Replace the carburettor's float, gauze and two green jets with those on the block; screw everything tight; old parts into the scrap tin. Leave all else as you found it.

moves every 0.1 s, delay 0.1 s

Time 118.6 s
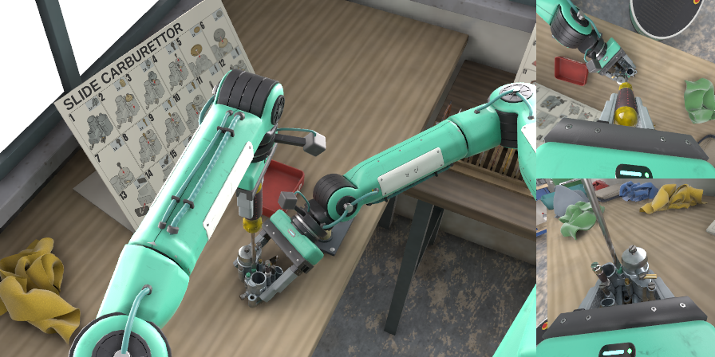C550 R492760409428546448442502582075e617717472 L495704410498600501487500401031e464662323

L500499498500446500500e505489500
L501499499500447500500
L501499498500447500500e505489500
L500499498501446500500
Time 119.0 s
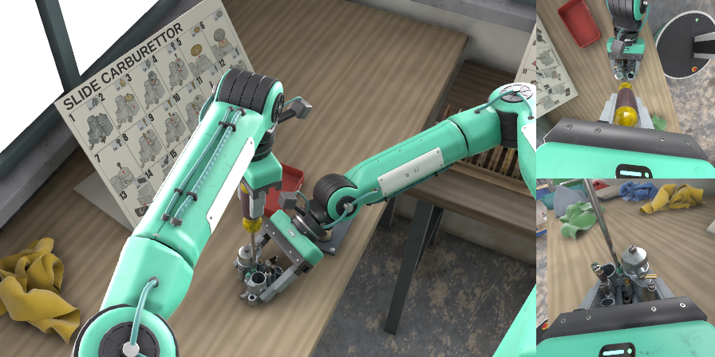C550 R492760409428546448442502582075e617717472 L495704410498600499562500422031e466657323

L500499498501446500500e505489499
L500499499500446500500
L501499499500447500500e507488499
L501499498501447500500
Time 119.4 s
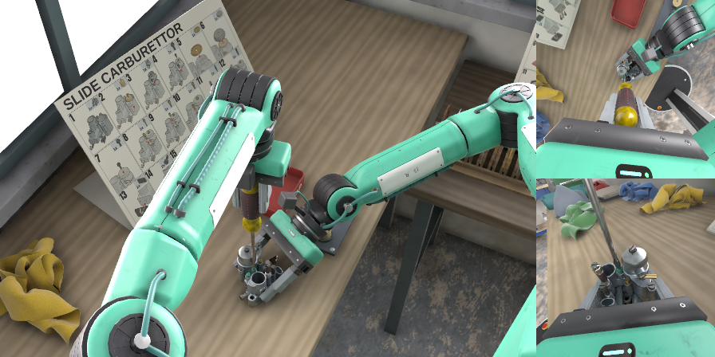C550 R492760409428546448442502582075e616717472 L495704410500600498600500491031e468651322

L501498498501451500500e507487498
L500495499500472500500
L500492499500499500500
L500494498500526500500
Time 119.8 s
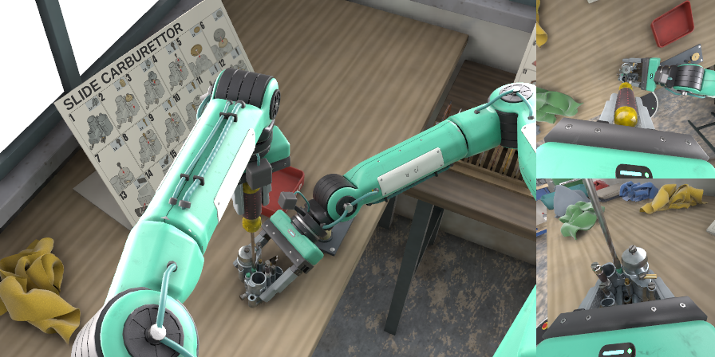C550 R492760409428546448442501582075e616717472 L495703410501600498590500543031e470647321

L500498498500544500500e494513504
L500499498500551500500
L500499498500552500500e494514504
L500499498500552500500
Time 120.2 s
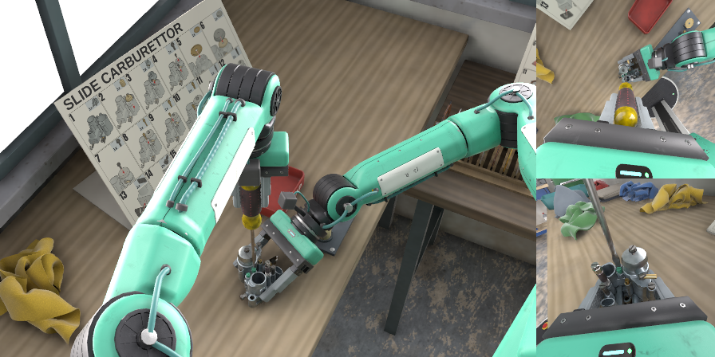C550 R492760409428546448442502582075e616717472 L495702410500600498598500480031e467653322

L500499498500552500500e495513503
L500499499501552500500
L500499499501552500500e495513503
L500499499500552500500
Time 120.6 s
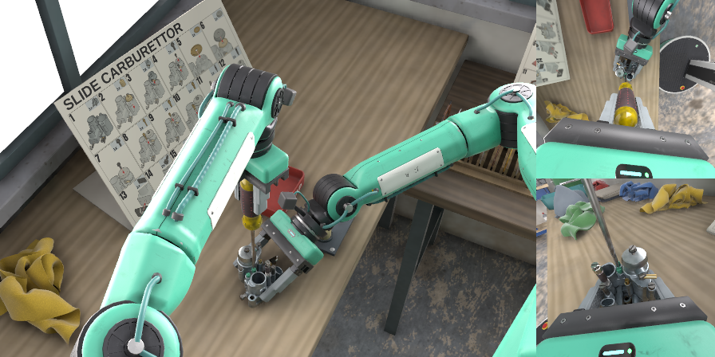C550 R492760409428546448442501582075e617717472 L495702410499600500556500417031e465658323

L500499498500553501500e496512503
L500500499500553501500
L500500499500552500500e496512503
L500500498500552500500
